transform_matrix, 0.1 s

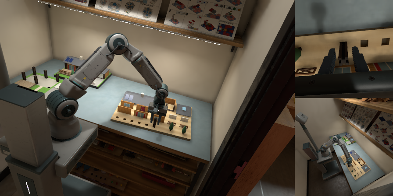R 382 -401 60, 0 0 -100, -9 100 0, 33. Base. Camera -572 -520 854, 82 17 -55, 29 -94 15
matrix: -0.996 -0.093 0.000 0.382 -0.093 0.996 -0.001 -0.401 0.000 -0.001 -1.000 0.060; gripper: 0.033
base: 0.000 0.000 0.000

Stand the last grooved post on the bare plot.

matrix: -0.996 -0.093 0.000 0.382 -0.093 0.996 -0.002 -0.400 0.000 -0.002 -1.000 0.054
